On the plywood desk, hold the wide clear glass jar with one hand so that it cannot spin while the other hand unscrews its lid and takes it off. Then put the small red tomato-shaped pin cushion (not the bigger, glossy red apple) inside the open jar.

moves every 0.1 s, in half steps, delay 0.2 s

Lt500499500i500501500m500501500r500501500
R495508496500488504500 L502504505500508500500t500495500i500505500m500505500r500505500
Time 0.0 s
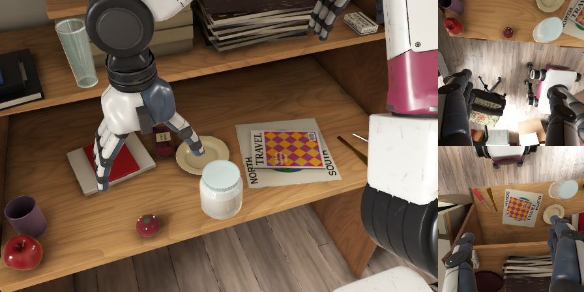C545 R565595433500600500405500468126t500425645i523574647m500574647r477574647e636520401 L472607349500600500595500532126t500576645i523426647m500426647r477426647e540509355

R492518489502472510500 L507510512500520500500
R486532482506452516500 L513516520500536500500t500495500i500504500m500504500r500504500
R481542475509434522500 L517522528500548500500t500491503i500504502m500504502r500504502
R477546469513424524500 L518524531500554500500t500499500i500501500m500501500r500501500
R477548469516422526500 L520526532500556500500t500491502i500505501m500505501r500505501
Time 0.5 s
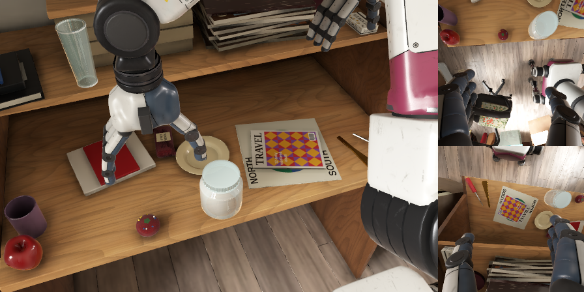C545 R563600430491600502417493444126t500425645i523574647m500574647r477574647e639521403 L474610352500600500599500513121t500570645i523431647m500431647r477431647e540508354

R477550469521422526500 L519526534500556500500t500482503i500510502m500510502r500510502e494496495
R476550471523424525500 L519526534502556501500t500502499i500499499m500499499r500499499e493498496
R476550471528426525500 L517526533502556501500t500507498
R476550468531428524500 L518526531501554498500i500494498m500494498r500494498
R477550469536428522500 L520524532501554498500
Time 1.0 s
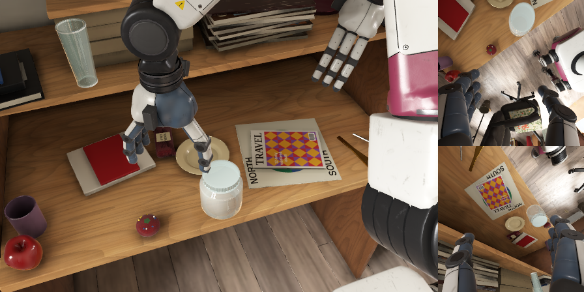C545 R556614422467594504477496403126t500425645i523574647m500574647r477574647e648527410 L479617361500600500593500462106t500560648i523437648m500437648r477437648e539507352

R476550471540430522500 L519524534500556500500
R478548472540436522500 L518524531502554501500t500501499
R479544474540444519500e471502495 L517524528502548501500
R482542473539448517500e493542523 L516522526500544500500
R482546473543446517500e518588549 L515522528500548500500
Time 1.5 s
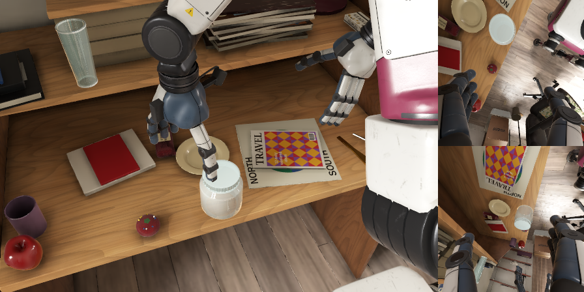C545 R549626415445583507536532412126t500425645i523574647m500574647r477574647e647532413 L484624370500600500562500422118t500569645i523433647m500433647r477433647e534507351

R480548477550444520500e525612554 L518524531500552500500
R475546474556444523500 L518524531500554500500
R475550470560446523500 L519526529501554498500
R476552472564450520500 L519526534501554498500
R475552474565452521500 L519528534500556500500
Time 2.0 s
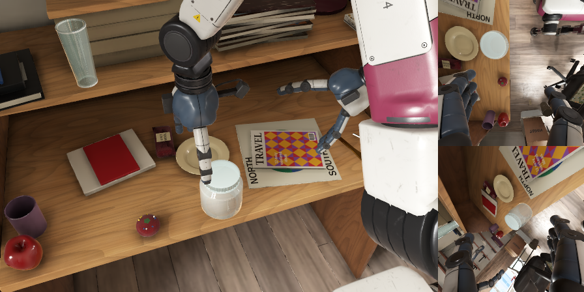C545 R543639407428569509561569462126t500425645i523574647m500574647r477574647e648552422 L488630377500600500520500402119t500569645i523433647m500433647r477433647e530508352

R473552473568454520500 L518526531502556501500
R477554475571458519500 L518526531500556500500e486516515
R476556477573462520500 L518528531500554500500e487520518
R475558479573466520500 L518530531500554500500e485520517
R475560483575470519500 L517532528501556498500e481522515
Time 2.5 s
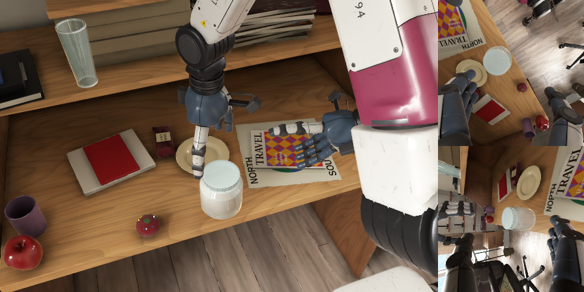C545 R536652400413548511549579536126t500425645i523574647m500574647r477574647e646579425 L493637386500600499468499405119t500569645i523433647m500433647r477433647e525512355

R474558485578472518500 L515532528501556498500e479524516
R476560486578476518500 L515536525502554501500
R475560488578480518500 L513536524502554501500
R474562489578484518500 L511540519500556500500
R472564493571490515500 L508540515500554500500
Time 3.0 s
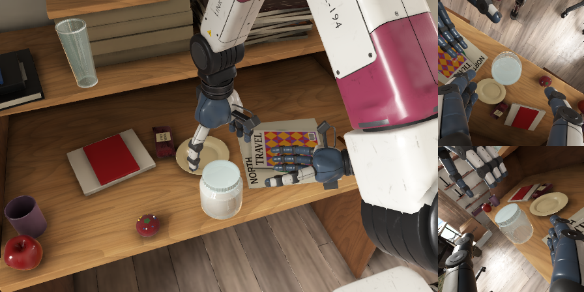C545 R529667395404524512521538590126t500425645i523574647m500574647r477574647e638599420 L498646394500600500425500433119t500569645i523433647m500433647r477433647e521519360

R473564496543496508500 L506536510500546500500
R476558499516498503500 L504526506501534498500
R487536500502500501500 L502514501501518498500
R496514500
L501500498
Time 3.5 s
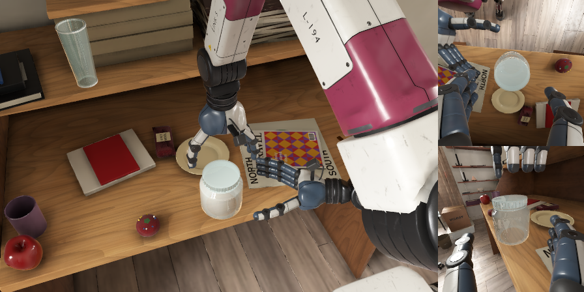C545 R522683394401510511511499599126t500425645i523574647m500574647r477574647e627615408 L499655397500600500405500469119t500569645i523433647m500433647r477433647e515526363

hold
hold
hold
Re508506502
Re527522500
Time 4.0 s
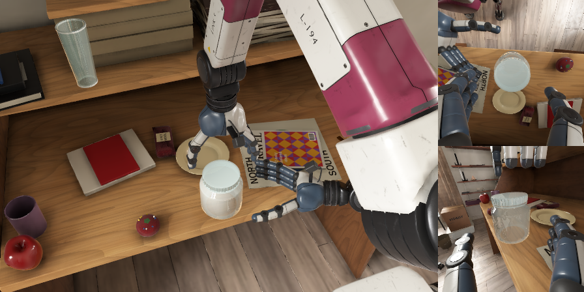C545 R522684394401510512512500599126t500425645i523574647m500574647r477574647e626617407 L499655397500600500405500470119t500569645i523433647m500433647r477433647e514526363

Re543538499
Re547542494
Re548544488
R495502502t500505500i500495500m500495500r500495500e535540484 L497504501t500494500i500505500m500505500r500505500
R474506503e499526479 L498520499
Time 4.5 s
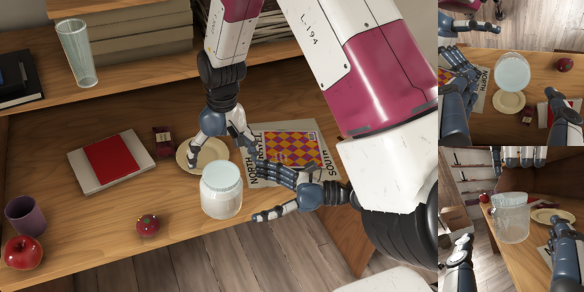C545 R522684394401511512512500599126t500425645i523574647m500574647r477574647e634623407 L499655397501600500405500470119t500569645i523433647m500433647r477433647e514526363

R451510505 L496538500i500505500m500505500r500505500
R429510508t500503500i500496500m500496500r500496500 L496548500i500504500m500504500r500504500
R422512509t500503500i500496500m500496500r500496500 L496546498t500498500i500504500m500504500r500504500
R434508508t500503500i500496500m500496500r500496500 L498538499i500504500m500504500r500504500
R453504506t500503500i500496500m500496500r500496500 L500530500t500497500i500505500m500505500r500505500
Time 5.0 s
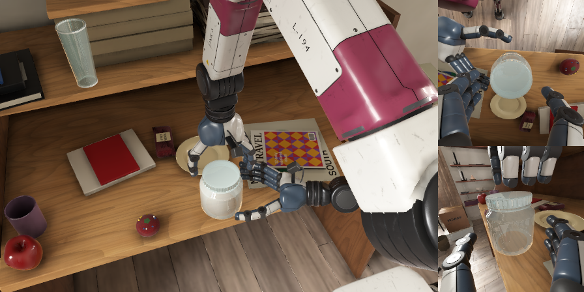C545 R510686395401510512512500599119t500430645i523567647m500567647r477567647e631629400 L499663397501600500405500470107t500563645i523439647m500439647r477439647e512532366

R470502503t500503500i500496500m500496500r500496500e475506474 L499522502t500497500i500505500m500505500r500505500
R481502502t500503500i500496500m500496500r500496500e487508480 L500514500t500496500i500505500m500505500r500505500
Rt500503500i500496500m500496500r500496500e495506491 Li500505500m500505500r500505500
R497500501t500503500i500496500m500496500r500496500 Lt500496500i500505500m500505500r500505500
Rt500503500i500496500m500496500r500496500 Lt500496500i500505500m500505500r500505500
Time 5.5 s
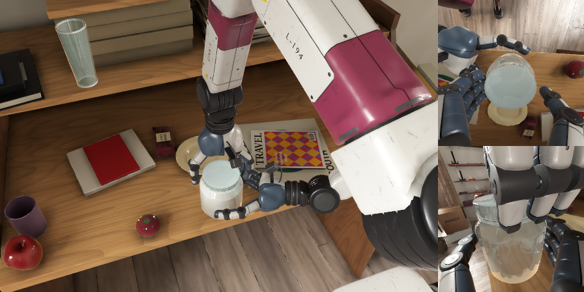C545 R500687396401510512512500599109t500435646i523561647m500561647r477561647e619630392 L498670396501600500405500470096t500559645i523446647m500446647r477446647e511538369

Rt500504500i500496500m500496500r500496500 Lt500496500i500505500m500505500r500505500
Ri500496500m500496500r500496500 Lt500496500i500505500m500501500r500505500
Rt500504499i500496500m500496500r500501500 Lt500495500i500505500m500499500r500505500
Ri500501500m500501500 Lt500495500i500505500m500499500r500505500
Rt500501500i500499500m500499500r500499500 Lt500495500i500505500r500505500
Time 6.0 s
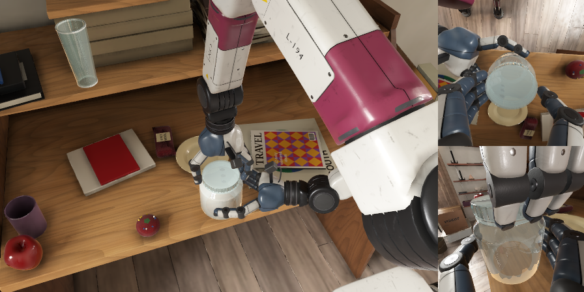C545 R500687396401510512512500599099t500439646i523556647m500556647r477556647e619630392 L499670396500600500405500470087t500555645i523453647m500450647r477453647e511538369

Rt500516502i500491501m500491501r500490501 Lt500500499i500501500r500505500
Rt500531500i500482501m500482501r500482501 Lt500498500m500501500r500501500
Rt500540496i500478500m500478500r500478500 Lt500482499i500509499m500509500r500508499
Rt500539496 Lt500467497i500516499m500517500r500515499
Rt500540495i500477499m500477499r500478499 Lt500459493i500521498m500521499r500520498
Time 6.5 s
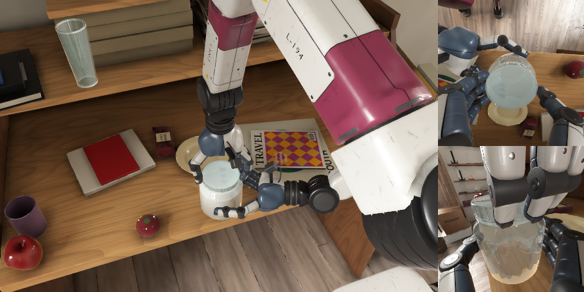C545 R500687396401510512512500599095t500442646i523555647m500555647r477555647e619630392 L499670396500600500405500470086t500553645i523455647m500449647r477456647e511538369

hold
Lt500459491i500523497m500523498r500522497
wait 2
R500502500 L500500500499494502500
R500504500 L500500500499488502500
L500500500500480500500
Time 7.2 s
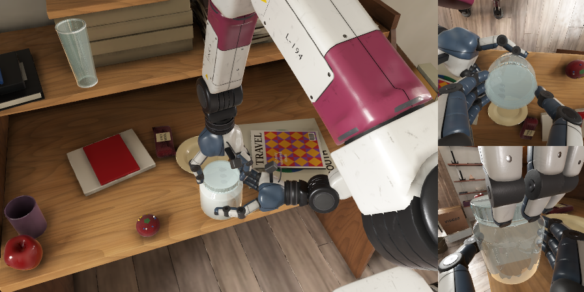C545 R500687396401510512512500599094t500442645i523554647m500554647r477554647e619630392 L498670396500600500405500470080t500549645i523456646m500451647r477458647e510538369

L499500502500474500500
L499500502502462501500
L498500504501448503500
L496498503499432502500
L496498503500418500500
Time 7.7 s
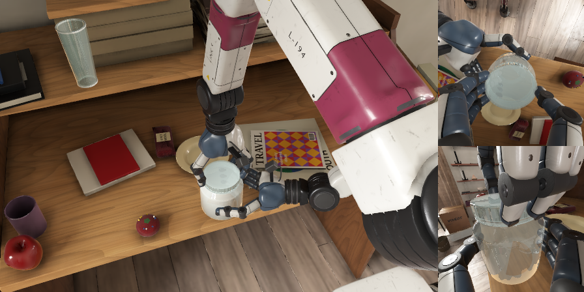C545 R500687396401510509509500600094t500442645i523554647m500554647r477554647e619630392 L499670396500600500413500451080t500549645i523456647m500451647r477457647e512538370

L497500501500402500500
L500500500499394502500e540502519
L500498500499392502500
L500498500500394500500
R500502500 L500500500500394500500
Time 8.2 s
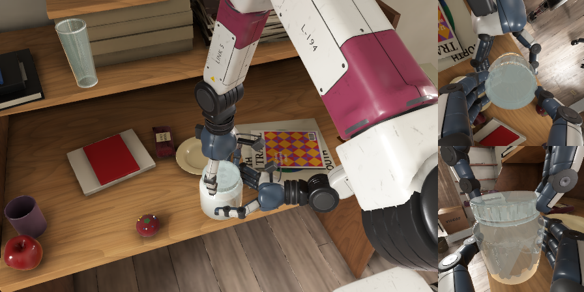C545 R500687396401510511511500599094t500442645i523554647m500554647r477554647e619630392 L498670396500600500475500403080t500549645i523456647m500451647r477458647e517538373

L500500500500394500500e546510520
L502498501498396499500
L502498501498396499500
L502500501500396500500
L502500501500396500500
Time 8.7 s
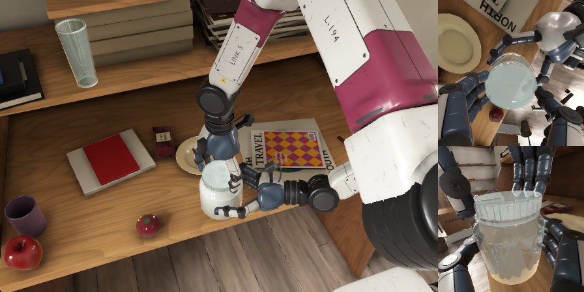C545 R500687396401510512512501599094t500442645i523554647m500554647r477554647e619630392 L498669396500600500566500425080t500549645i523456647m500451647r477458647e527540377

L502500501500396500500
L502498501500396500500e529512510
L502500501500396500500e513506504
L499500502501396498500e500500500
L501498503501396498500e500500500
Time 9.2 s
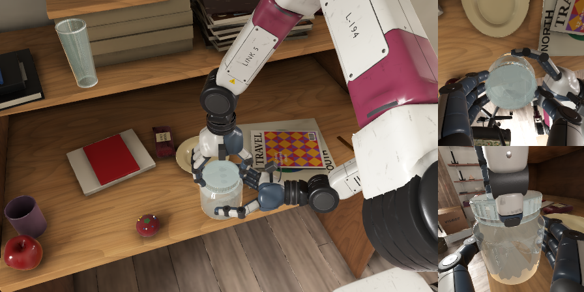C545 R500687396401510512512500599094t500442645i523554647m500554647r477554647e619630392 L499669396499600500599501512080t500549645i523456647m500451647r477458647e537543381

L501500503498396499500e498498499
L501500503500396500500e498498499
L499498502501396498500e498498499
L499498502501396498500e500500500
L498500504500396500500e493494496
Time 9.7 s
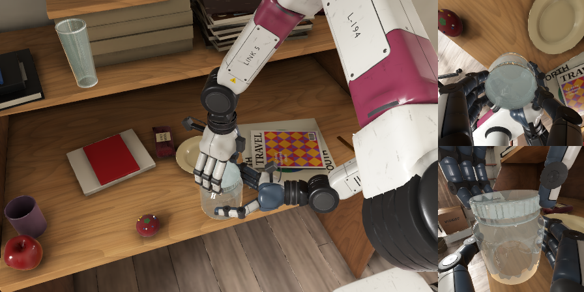C545 R500687396401510512512500599094t500442645i523554647m500554647r477554647e619630392 L499669396499600500546501589080t500549645i523456647m500451647r477458647e538543381

L499500502502394501500e493494496
L497498501502394501500e500500500
L497498501500396500500
L499500502500398500500
L499500502502412501500
